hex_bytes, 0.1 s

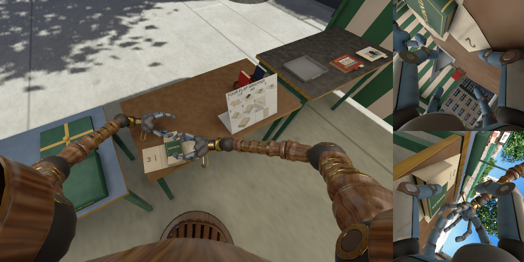R -100 848 438, -95 29 7, -23 -86 45, 113, tips 0 -65 178, 67 0 178, 0 67 179, -68 0 179. L -180 866 616, 87 44 22, -42 90 -11, 131, tips 0 76 179, 75 0 179, 0 -75 179, -76 0 179. Base. Camera 948, 0 84 55, 100 0 0

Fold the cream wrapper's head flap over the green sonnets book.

8008008008008008005238007EF7FC80080080080080080080080080081D8017FF800800800539800800800800800800800800800800800800800800800
